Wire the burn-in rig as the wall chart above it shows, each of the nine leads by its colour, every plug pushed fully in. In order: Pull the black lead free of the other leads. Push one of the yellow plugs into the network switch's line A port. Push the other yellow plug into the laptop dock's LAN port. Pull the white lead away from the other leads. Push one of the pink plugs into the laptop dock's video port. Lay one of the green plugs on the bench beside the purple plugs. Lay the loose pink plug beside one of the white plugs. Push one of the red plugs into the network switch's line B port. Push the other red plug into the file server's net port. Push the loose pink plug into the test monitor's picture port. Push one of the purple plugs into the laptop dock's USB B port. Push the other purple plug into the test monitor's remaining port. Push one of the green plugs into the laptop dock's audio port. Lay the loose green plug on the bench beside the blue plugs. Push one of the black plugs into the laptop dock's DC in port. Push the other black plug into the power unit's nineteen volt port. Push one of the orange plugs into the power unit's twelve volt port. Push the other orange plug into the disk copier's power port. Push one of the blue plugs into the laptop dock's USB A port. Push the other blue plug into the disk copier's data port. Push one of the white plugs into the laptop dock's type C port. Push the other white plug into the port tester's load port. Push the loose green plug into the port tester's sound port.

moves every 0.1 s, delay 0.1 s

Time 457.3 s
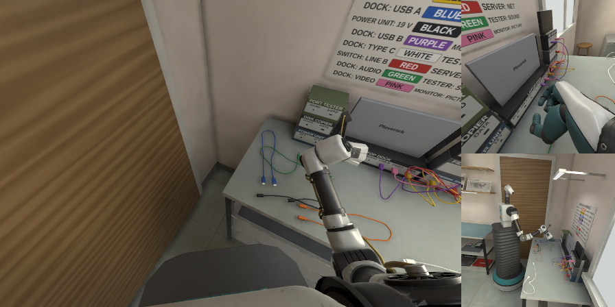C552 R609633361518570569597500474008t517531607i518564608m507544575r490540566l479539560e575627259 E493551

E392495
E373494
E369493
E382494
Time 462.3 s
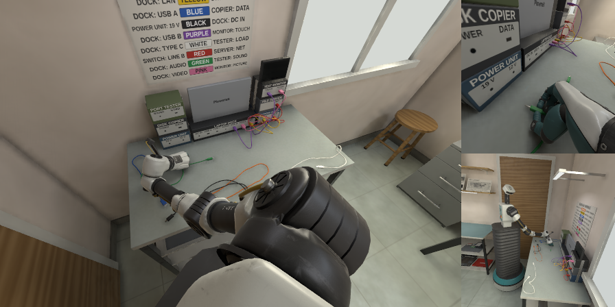C549 R440676387475587542585500552000t518535607i519555607m507544569r490540562l479540556e486622297 E444548

R500494499
R500491498m500500497r500501497l500500498
R500490498
hold
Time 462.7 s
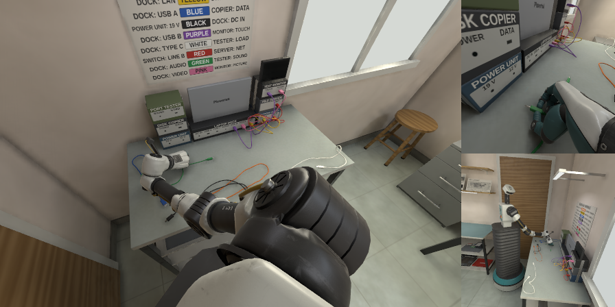C549 R440675387475587542585500552000t518535607i519555607m507544566r490540558l479540554e486622297 E444548

Rm500501498r499501499l500501499
R501498499
hold
Rr500501499l500501499
R500497499
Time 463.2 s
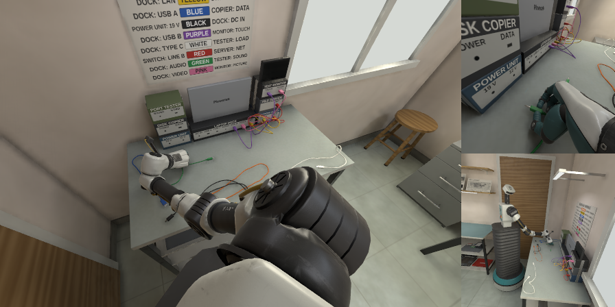C549 R440673387475587542585500552000t518535607i519555607m507545563r490542557l478541552e487622297 E444548

R502491500
R505483501501501501500
R513474504500502502500
R521469507500503502500
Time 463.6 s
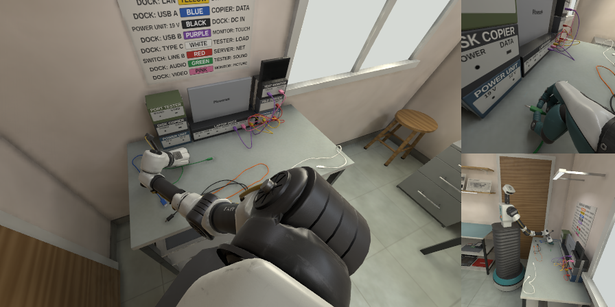C549 R442669388474587543586500551000t518535607i519555607m507545563r490542556l478542551e488623297 E444548

R534469512500504502500
R546474517499505502500
R552482520499504502500
R554489521499504502500
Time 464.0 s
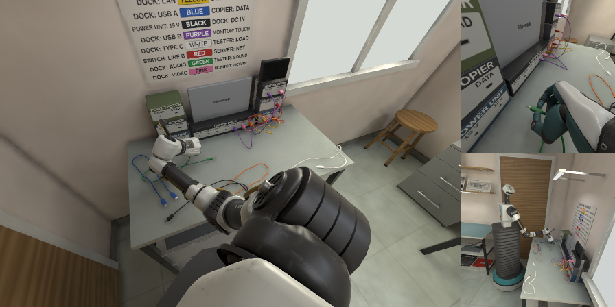C549 R458658394474586544589504546000t518535607i519555607m507545563r490542556l478542551e499626301 E444548

R555495522499504502500
R554498524499504502500
R553501526498503502500
R550504529498503502500
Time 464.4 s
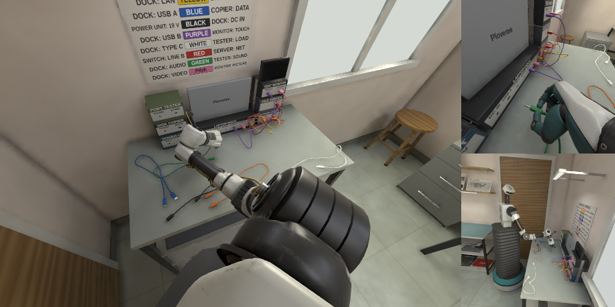C549 R480657405473586544591507541000t518535607i519555607m507545563r490542556l478542551e518625310 E444548

R544509534498503503500
R536514537499502504500
R524517535499501505500
R512518528499501505500
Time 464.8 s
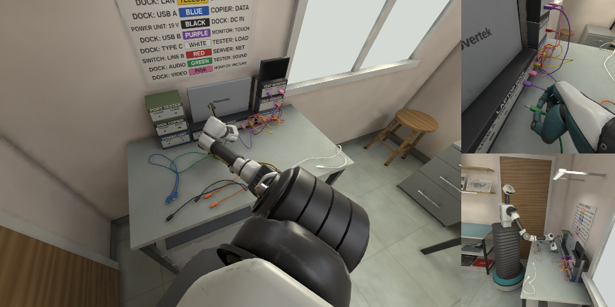C549 R496661417471586542592512538000t518535607i519555607m507545563r490542556l478542551e530618319 E444548

R504515520
R500510511500500502500
R499505504
hold
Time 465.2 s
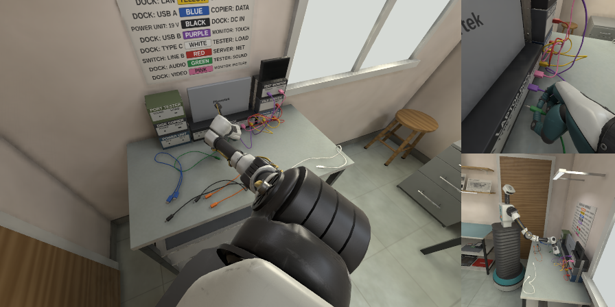C549 R499669427466585541591518537000t518535607i519555607m507545563r490542556l478542551e525615323 E444548

hold
hold
hold
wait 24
R499497502499500500500
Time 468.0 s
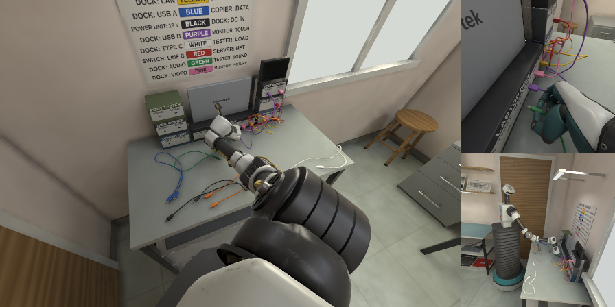C549 R499669427466585541591518537000t518535607i519555607m507545563r490542556l478542551e524615323 E444548

R498496504
R498497504
R498498504
R498498504
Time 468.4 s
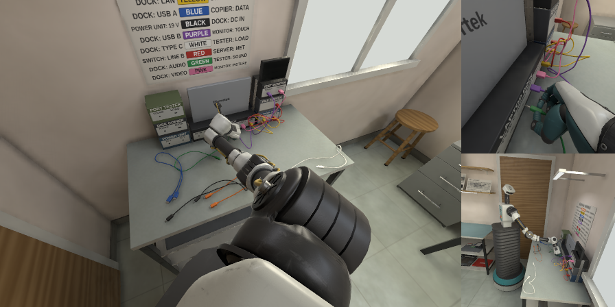C549 R499669429466585540591518537000t518535607i519555607m507545563r490542556l478542551e522614325 E444548

R498497503
R498497502
hold
hold
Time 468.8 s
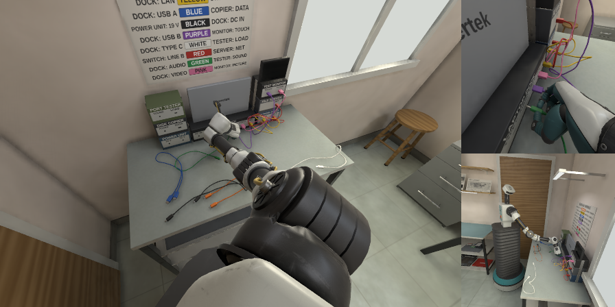C549 R498669431467585540591518537000t517535607i519556607m507545563r490542556l478542551e519612326 E444548

hold
hold
hold
hold
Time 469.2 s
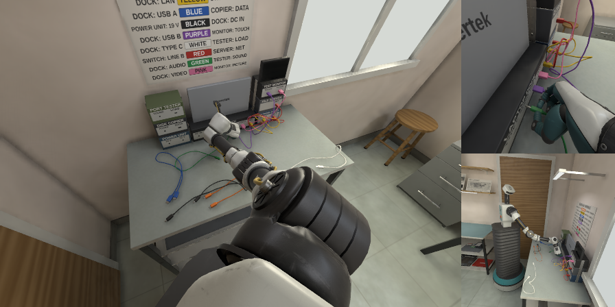C549 R498669431466585541591518537000t517536607i519555607m507545563r490542556l478542551e519612326 E444548

hold
R499497500
R499497502
R498496504
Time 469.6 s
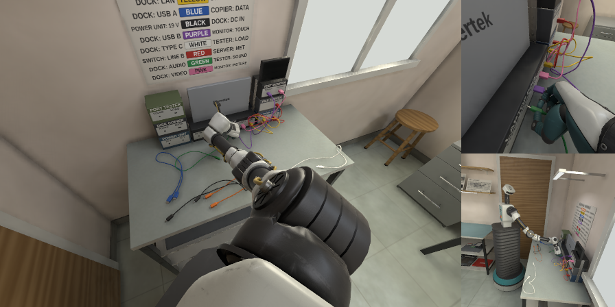C549 R498669431467585540591518537000t517535607i519556607m507545563r490542556l478542551e518612326 E444548

R496496506
R495496507
R495495508
R494495510
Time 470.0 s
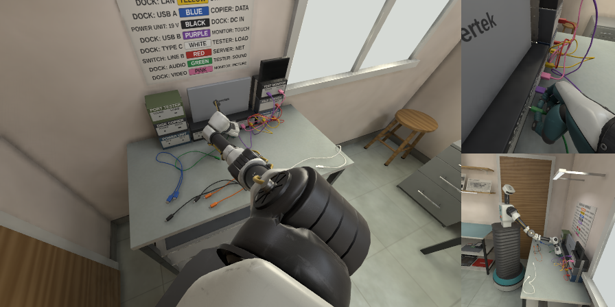C549 R497669433467585540591518537000t516536607i519556607m507545563r490542556l478542551e515610328 E444548

R494495511t506521486r500501500
R494495509
hold
hold
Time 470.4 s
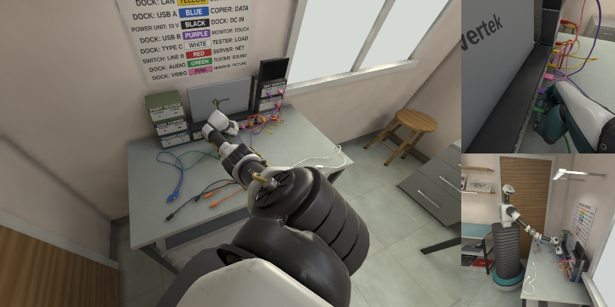C549 R496669436467585540591518537000t513536607i519556608m507545563r490543556l478542551e510607331 E444548

R498496501t505516490i503485490
R500497498500500500500t502506497i501494497
R500498497t500499500i500501500
R500497497t499497500i499503500
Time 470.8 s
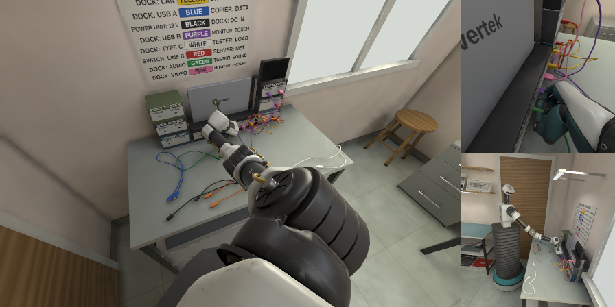C549 R497669435467585541591518537000t514536607i519556608m507545563r490543556l478542551e512608329 E444548

Rt499494501i499505500
R501495497t502495500i499506499m500499505r500498503l500499501
R503492497t503498500m500498507r500497504l501498505
R504488496t504501500m500498507r500498506l500499504
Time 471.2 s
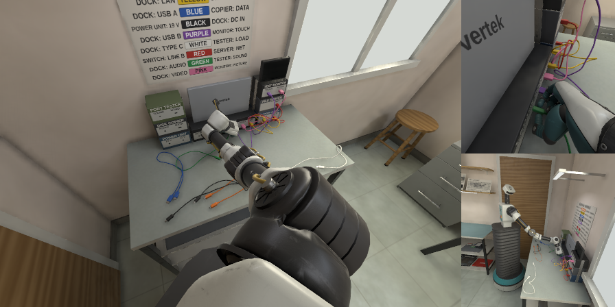C549 R497668434467585540591518537007t513531607i518561608m507544564r490542557l478541551e513609328 E444548

R505482495m499500506l500499503
R506479491500499500500t502499499r500500502l500500502
R507480484500497498500m500501503r500500502
R506485475499494495500t500499500r500500502l501500502
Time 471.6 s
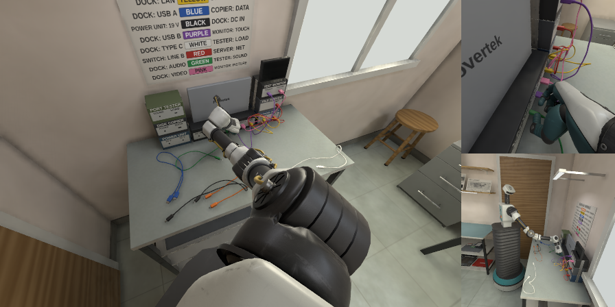C549 R499662432467585540591518537007t517531607i518564607m506543573r490540562l478539556e520611327 E444548

R505488465499490493500r500500502
R503490455498487492500r500500502l500500502
R498494448498482491500r500500502
R492499444498477490500
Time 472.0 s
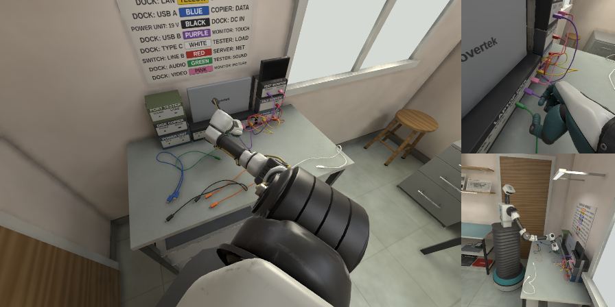C549 R501657419470589535587510548009t517530606i518564608m507543574r490540565l479539558e538615321 E444548

R486505446498473491500
R481510453497473492500
R480517465497476493500
R482522478498480495500
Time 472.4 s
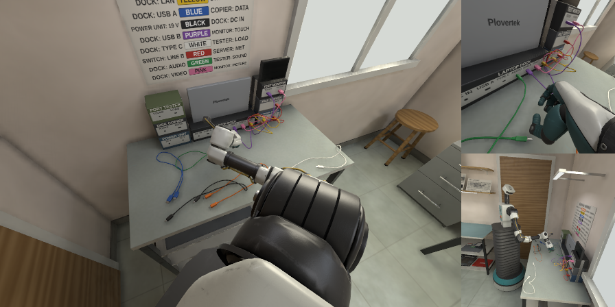C549 R497659399472593524569502573009t517530607i518564608m507543574r490540566l478540559e552617312 E444548

R486521489499486497500
R490516496499491499500
R494508499499495500500
hold
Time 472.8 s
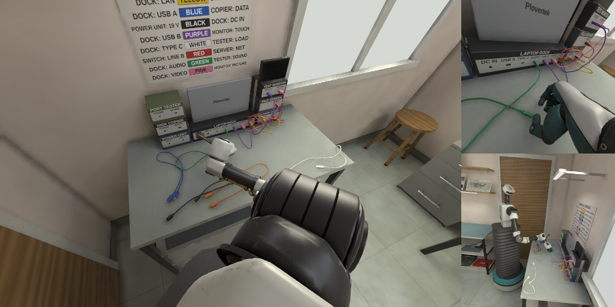C549 R490668390473595514547500588009t517530607i518564608m507543574r490540566l478540559e550622306 E444548

hold
hold
R492505503
R486511506500499499500
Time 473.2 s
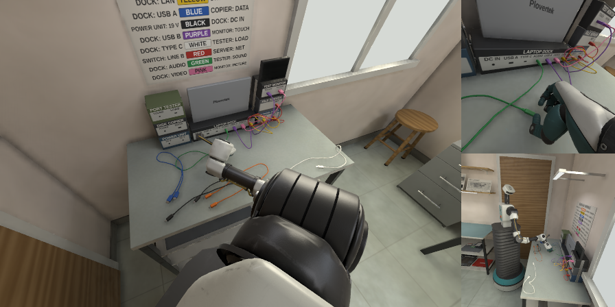C549 R489669391473595513546500589009t517530607i518564608m507543574r490540566l478540559e550622305 E444548

R487513505
R493511502
R498508500501500500500
R500505499
